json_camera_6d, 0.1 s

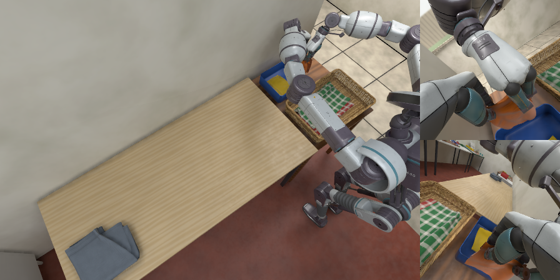R 638 -528 1695, 4 43 90, -82 53 -22, 0, tips 21 47 154, 28 67 155, 9 66 156. L 587 -599 1725, 3 43 90, -82 52 -22, 0, tips 22 -46 154, 28 -66 155, 3 -61 154. Base. Camera 1500, -4 -43 -90
{"right": {"position": [0.638, -0.528, 1.695], "rotation": [0.569, 0.731, -0.376, -0.821, 0.527, -0.218], "gripper": 0.000, "thumb": [0.021, 0.047, 0.154], "index": [0.028, 0.067, 0.155], "middle": [0.009, 0.066, 0.156]}, "left": {"position": [0.587, -0.599, 1.725], "rotation": [0.566, 0.737, -0.369, -0.824, 0.523, -0.220], "gripper": 0.000, "thumb": [0.022, -0.046, 0.154], "index": [0.028, -0.066, 0.155], "middle": [0.003, -0.061, 0.154]}, "base": [0.000, 0.000, 0.000]}

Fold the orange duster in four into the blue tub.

{"right": {"position": [0.638, -0.528, 1.695], "rotation": [0.569, 0.731, -0.377, -0.821, 0.527, -0.218], "gripper": 0.000, "thumb": [0.027, 0.088, 0.135], "index": [0.029, 0.042, 0.143], "middle": [0.007, 0.051, 0.148]}, "left": {"position": [0.587, -0.599, 1.726], "rotation": [0.566, 0.737, -0.370, -0.824, 0.523, -0.220], "gripper": 0.000, "thumb": [0.026, -0.084, 0.136], "index": [0.029, -0.042, 0.144], "middle": [0.007, -0.048, 0.148]}, "base": [0.000, 0.000, 0.000]}
